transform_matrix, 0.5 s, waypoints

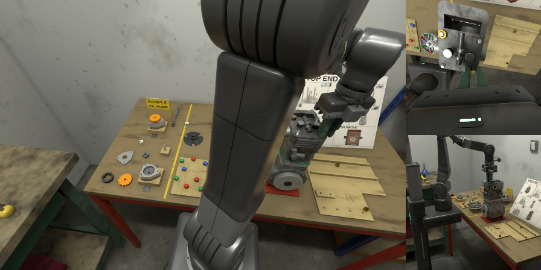R 341 -269 1132, 0 0 -100, 28 -96 0, 14. Base. Head 9 46. Camera -90 11 1517, 69 11 -72, 15 -99 0
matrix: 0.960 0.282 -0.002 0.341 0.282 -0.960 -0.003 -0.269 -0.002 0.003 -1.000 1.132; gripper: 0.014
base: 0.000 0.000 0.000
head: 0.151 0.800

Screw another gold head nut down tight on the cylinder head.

matrix: 0.908 -0.419 -0.004 0.341 -0.419 -0.908 0.001 -0.270 -0.004 0.001 -1.000 1.133; gripper: 0.000
head: 0.148 0.798
